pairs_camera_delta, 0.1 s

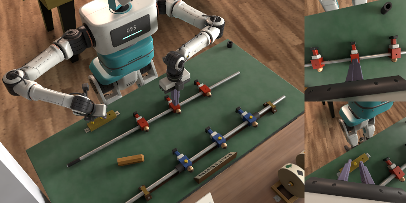R -235 62 1413, 12 20 97, 99 5 -13, 32. L 105 2 1430, 7 63 77, 84 -45 29, 0. Base. Camera 1172, -7 -63 -77

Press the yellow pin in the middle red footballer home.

R: position x=+0 y=+4 z=+4 rotation rx=-0.1 ry=+0.0 rz=+0.0 | L: position x=+1 y=+6 z=+7 grip=+1 | base forward=+0 left=+0 turn_left=+0.0
